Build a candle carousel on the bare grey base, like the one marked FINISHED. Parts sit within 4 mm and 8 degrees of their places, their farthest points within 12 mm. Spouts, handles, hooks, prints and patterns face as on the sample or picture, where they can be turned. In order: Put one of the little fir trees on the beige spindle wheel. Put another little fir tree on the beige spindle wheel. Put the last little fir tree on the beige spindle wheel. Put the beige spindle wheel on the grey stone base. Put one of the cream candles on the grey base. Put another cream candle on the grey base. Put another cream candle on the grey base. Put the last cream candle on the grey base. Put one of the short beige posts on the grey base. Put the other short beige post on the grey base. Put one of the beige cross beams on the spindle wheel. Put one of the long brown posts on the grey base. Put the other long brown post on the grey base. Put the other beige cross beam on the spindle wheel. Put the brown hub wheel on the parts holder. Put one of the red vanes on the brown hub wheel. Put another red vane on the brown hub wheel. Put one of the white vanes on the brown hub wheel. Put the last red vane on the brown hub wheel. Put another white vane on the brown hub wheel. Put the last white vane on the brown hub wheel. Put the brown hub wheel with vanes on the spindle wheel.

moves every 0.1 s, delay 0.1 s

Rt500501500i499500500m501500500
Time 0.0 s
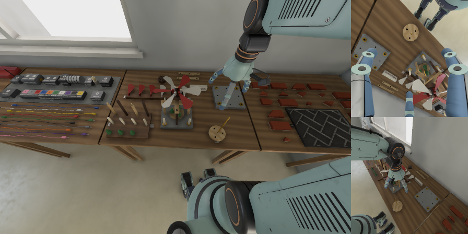C559 R551590332500600500401500485142t500418647i571541647m429541647e548503248

R496500499t500512500i490494500m510494500
R491500497
R481501494t500511499i491495499m509495499
R469502491t500507499i491495499m509495499
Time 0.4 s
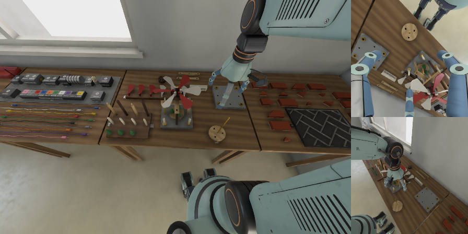C559 R546590331501600500401500485124t500430647i561535647m439535647e549503246

R458504488t500506500i490495500m510495500
R451506485t500505500i490494500m510494500
R448508484t500506500i489494500m511494500
R447509485t500507500i490494500m510494500
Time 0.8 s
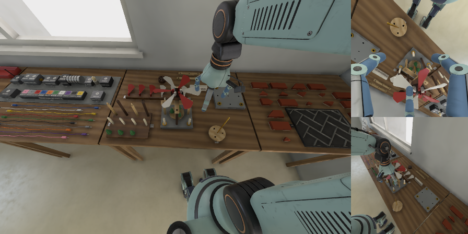C559 R529592326501600500401501485104t500437647i550529647m450529647e550503245

R448510485t500508500i490494500m510494500
R448511485t500508500i490494500m510494500
R448512485t500509500i490494500m510494500
R448515486t500509500i490494500m510494500
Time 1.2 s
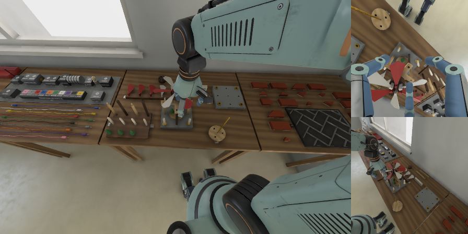C559 R506596319502600500401502485079t500446646i539522647m461522647e550503249

R448518487t500510500i490494500m510494500
R449521488t500512500i496497500m504497500
R452526492t500512500i496497500m504497500
R453531495t500512500i497498500m503498500
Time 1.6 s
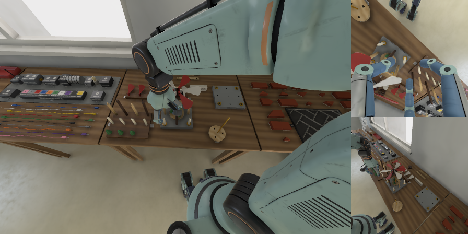C559 R484605314502600500401502485056t500459647i529517647m471517647e543505257

R454533498t500503499i493496498m507496498
R455535500t500512496i480489492m520489492
R456536503t500506499i493497498m507497498
R457537505t500516496i485492494m515492494
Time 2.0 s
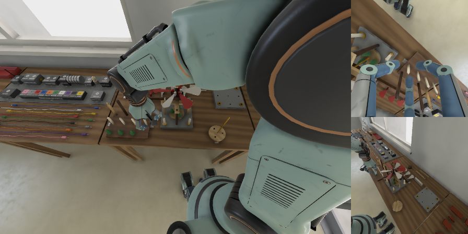C559 R462621313501600500401501485026t500473644i516509642m484509642e523513270

R457537506500501501500t500497502i510506504m490506504
R457537506
R461536506t500492503
R465532506i506503502m494503502
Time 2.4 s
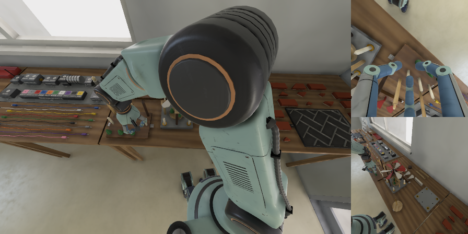C559 R444637315501600500401501486040t500471646i523514646m477514646e506524278

R474525505
R484518504
R492510502
hold
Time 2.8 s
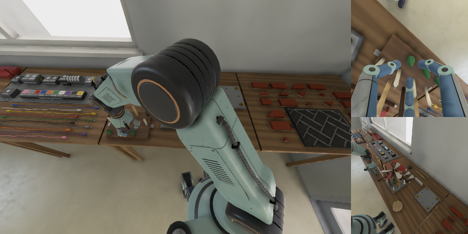C559 R436645316501600500401501486043t500470647i526515647m474515647e499531281

hold
R501501500
R500504500
R498508501
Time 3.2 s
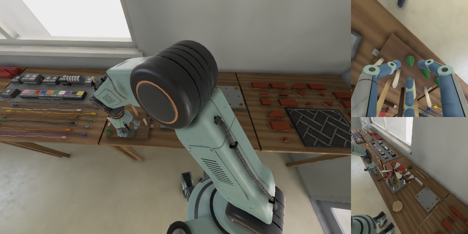C559 R436646316501600500401501486043t500470647i526515647m474515647e498532281

R497515501500500501500
R498522500
R500525500
R500523501
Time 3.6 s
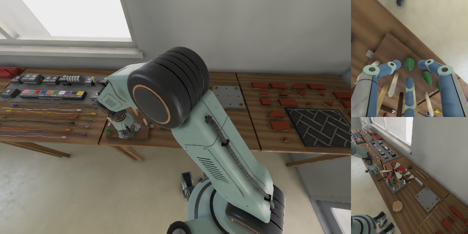C559 R435654316500600500401500486043t500470647i526515647m474515647e495536283

R500518500
R500512500
R500506500
hold
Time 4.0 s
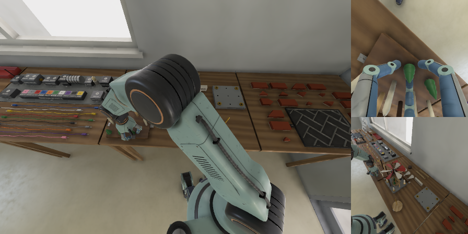C559 R435660316500600500401500486043t500470647i526515647m474515647e493539285

hold
Rt500505500i496497500m504497500
hold
Rt500505500i495498500m505498500
Rt500505500i495498500m505498500
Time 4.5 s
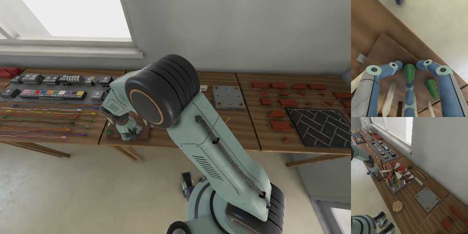C559 R435660316500600500401500486035t500475647i522512647m478512647e493539285

Rt500505500i495498500m505498500
Rt500505500i495497500m505497500
Rt500505500i495497500m505497500
Rt500505500i495497500m505497500
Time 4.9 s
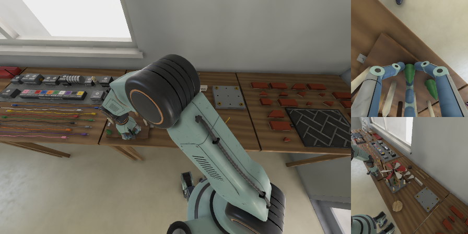C559 R435660316500600500401500486023t500481647i517510647m483510647e493539285

Rt500501499i499499499m501499499
Rt500503498i495497497m505497497
Rt500506497i491495495m509495495
Ri492495496m508495496
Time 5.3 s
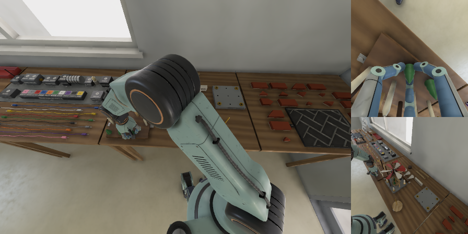C559 R435660316500600500401500486019t500482646i515509646m485509646e494539285

Ri494496497
hold
Rm505496498
Rt500506498i495496498
hold
R500500500
R500495500
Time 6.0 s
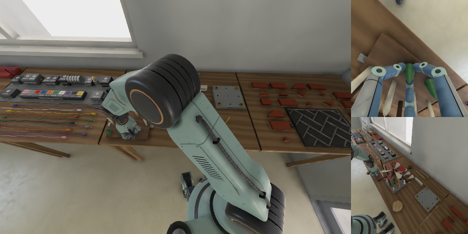C559 R435660316500600500401500486018t500483646i514509646m486509646e494539285

R501487500
R504474501500501500500
R508462503500503501500
R516454506500506501500
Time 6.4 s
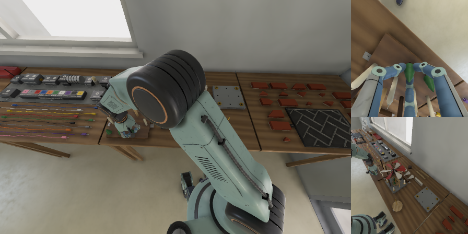C559 R436651316499600500401499487018t500483646i514509646m486509646e499533282

R524450508500509501500
R529450510500511501500
R532452510499512501500
R535454511499513501500i495495497m506495497
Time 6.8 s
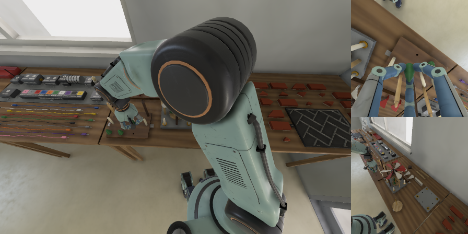C559 R446630320497600501400497501018t500483646i514509646m486509646e513520277

R538456511499514502500
R541459511499515502500
R543461512499516502500
R545464512499517501500
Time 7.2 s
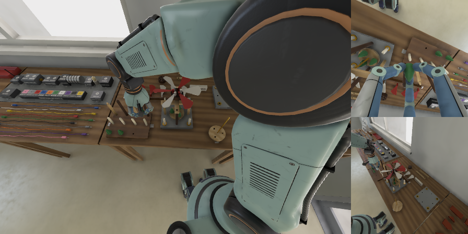C559 R461613325494600500402494520017t500483646i514508646m486508646e525513272

R546467511498518501500
R549472510498519502500
R552476510498519502500
R555482510498519502500
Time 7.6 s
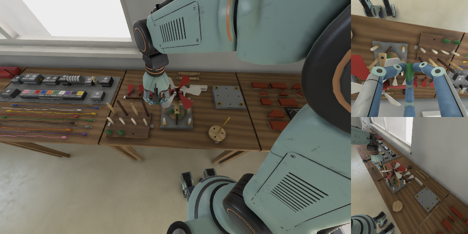C559 R484597330490599500413491549017t500483646i514508646m486508646e542506262

R556487509498520502500
R557493508498520502500
R557498507498520502500
R558503506497520502500
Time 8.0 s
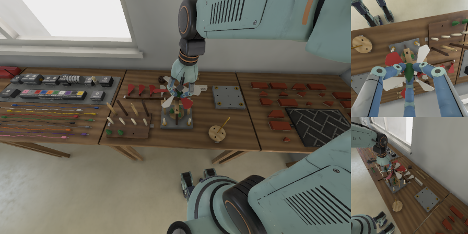C559 R509592334485599501432489572017t500483646i514508646m486508646e548504254

R558507504497519502500t500506497m504495497
R557512503497519502500
R557516501497519502500
R556522499496518502500
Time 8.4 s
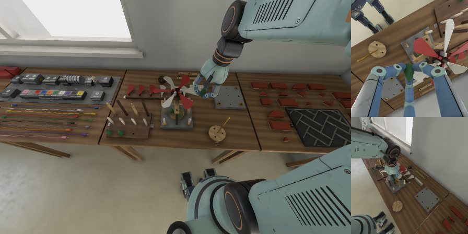C559 R534596335481598501456491589017t500483646i514508646m486508646e548504252

R553526497496517501500
R550531493496517501500
R546535489497516501500
R540540485497515501500
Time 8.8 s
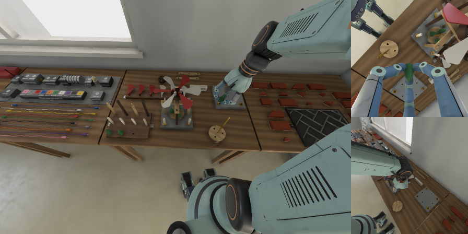C559 R557607333478597501481495598017t500482646i514508646m486508646e550505258

R533544481497513501500
R525549477497512501500
R517550476497511501500
R509547478497509500500
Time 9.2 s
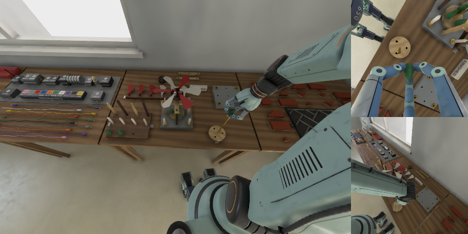C559 R570627324475597501501499600018t500482646i514508646m486508646e555507267

R503542481498507500500
R500534487499505500500
R499527493499503500500
R498521497
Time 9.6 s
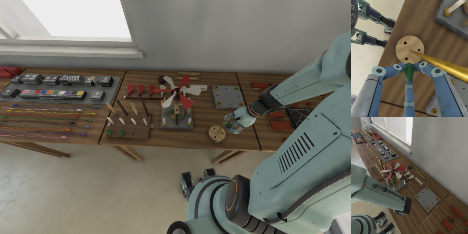C559 R571644316474597501510502599017t500482646i514508646m486508646e560511276

R498516499500501500500
R498509500
hold
hold
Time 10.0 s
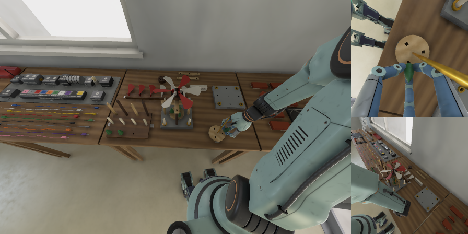C559 R570650316474597501512502599017t500482646i514508646m486508646e562513279

Ri496495498m505496498
hold
R500503499
R500506499
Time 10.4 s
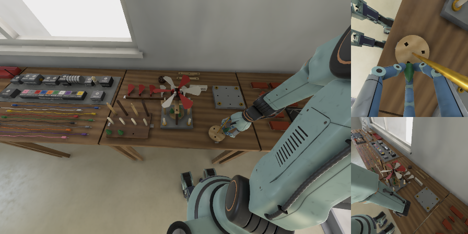C559 R570650316474597501512502599018t500482646i514508646m486508646e562513279

R500506499
R500504500
R500504500
R500505500
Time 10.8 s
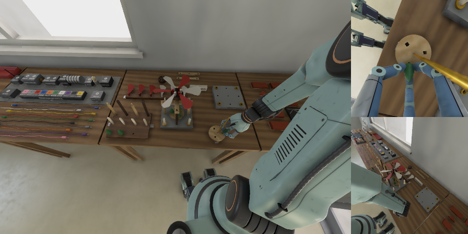C559 R570653316474597501512502599018t500482646i514508646m486508646e563514281

R499504500
R498503500
R497503500
R497503500
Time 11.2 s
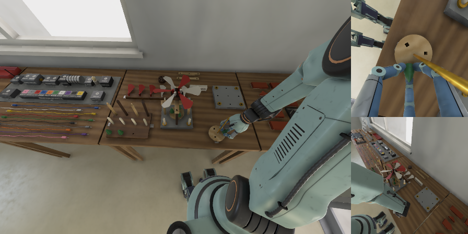C559 R569654316474597501512502599018t500482646i514508646m486508646e563515282

hold
hold
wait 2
Rt500503499i497498499m502498499
Rt500501500i499500500m501500500
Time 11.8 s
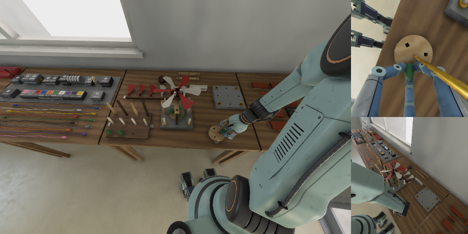C559 R569655316474597501512502599018t500483646i515507646m486508646e563515283

Rt500498500i502501500m498501500
Rt500496500i504502500m496502500
Rt500491500i508505500m492504500
Ri507505500m492505500
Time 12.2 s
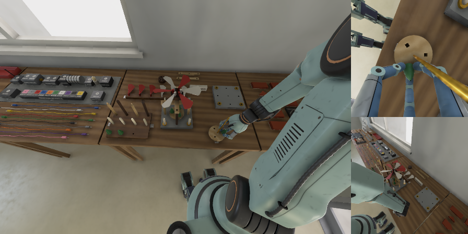C559 R569655316474597501512502599022t500480646i517508647m484509646e563515283

Rt500495500m495503500
hold
hold
hold
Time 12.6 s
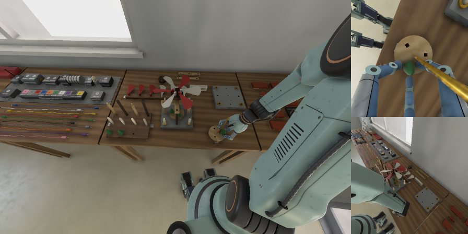C559 R569655316474597501512502599038t500473646i524513647m477513646e563515283

hold
hold
hold
hold
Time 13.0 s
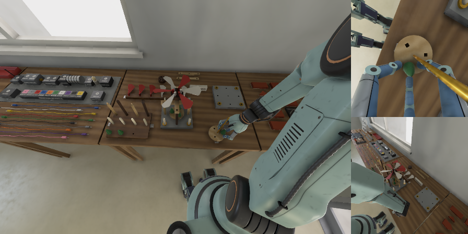C559 R569655316474597501512502599038t500473646i524513647m477513646e563515283

hold
hold
hold
hold
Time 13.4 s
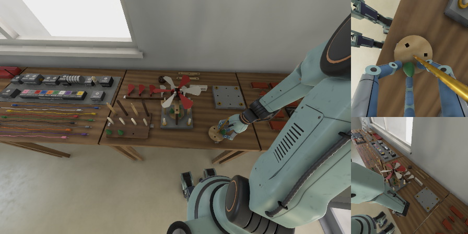C559 R569655316474597501512502599038t500473646i524513647m477513646e563515283

hold
hold
R501494500t500497500i502502500m497502500
R503486500
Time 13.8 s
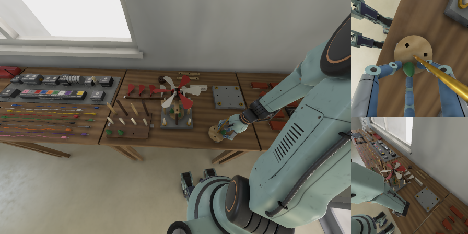C559 R569655316474597501512502599038t500473646i524513647m477513646e563515283

R507474499
R509464500500499500500
R510454502501497499500
R508448506501494499500
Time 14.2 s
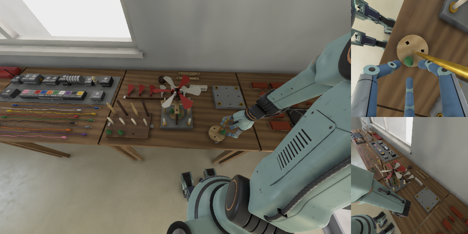C559 R572641316474597501510502599044t500470646i526515647m474515646e558509270

R503447511501492499500
R496448516502491499500
R485453520502490498500
R476459521502489498500
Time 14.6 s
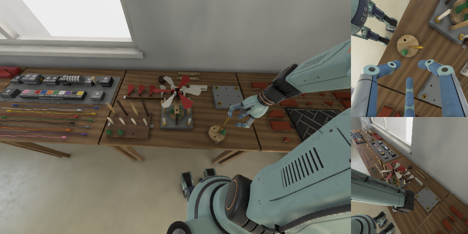C559 R573619321476597501499498600044t500470646i526515647m474515646e551505258

R467466520503488499500
R460473516503487499500
R453478511503486499500
R448481506503485499500
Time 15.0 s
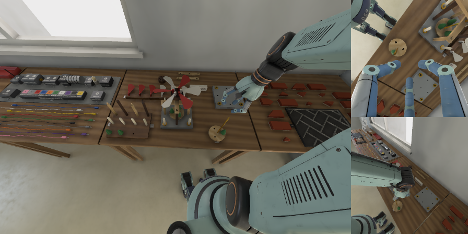C559 R557605329480598501480495598044t500470646i526515647m474515646e548504252

R446484501503484498500
R445487499503483498500
R444490497503483499500
R443493494503482499500
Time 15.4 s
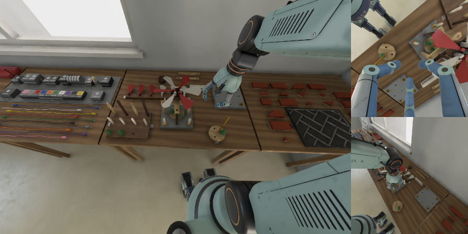C559 R537599330483599501460492591044t500470646i526515647m474515646e548503248

R444495493503482498500
R444496492502482498500
R444499491502481498500
R444501491502481499500
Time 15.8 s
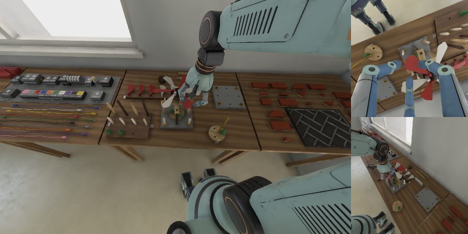C559 R509596327487599501434491575044t500470646i526515647m474515646e549503251

R444503491502481499500
R444506491502481498500
R444509491501481498500
R444511491501482498500
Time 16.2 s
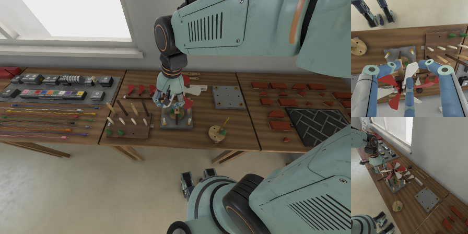C559 R488597323491600501417492556044t500470646i526515647m474515646e545505257

R445515491501482498500
R446518492501483499500
R448522493501484499500
R449525494501484499500
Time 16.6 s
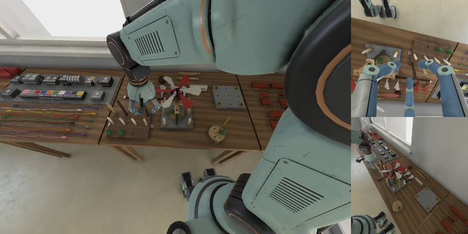C559 R464603319494600500405494532044t500470646i526515647m474515646e531509266

R451529496500485499500
R453533497500485499500
R456537498500486499500
R458539498501488499500
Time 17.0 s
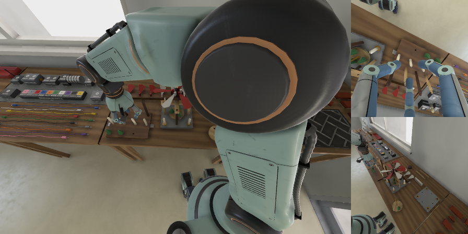C559 R441617317498600500400498506044t500470646i526515647m474515646e509521276

R460541499501490499500
R463542500500490499500
R469541501500492500500
R475537502500494500500
